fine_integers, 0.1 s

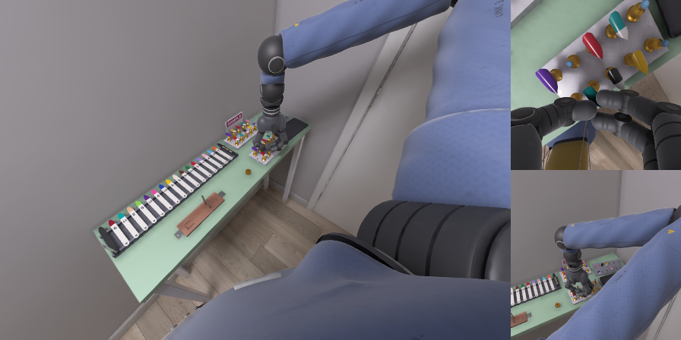R 592 -325 60, -2 -4 -100, -23 -97 5, 0, tips 0 -10 158, 15 9 160, -15 6 159. Base. Camera 125 -39 571, 58 -27 -77, -42 -91 0
59211,-32498,5971,30762,-3571,-216,0,0,-1030,15760,1517,942,15960,-1517,620,15889,0,0,0

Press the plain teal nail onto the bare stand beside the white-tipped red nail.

59097,-32604,5632,30613,-3409,-735,0,0,-981,15686,1517,800,15903,-1517,606,15894,-2,-2,0
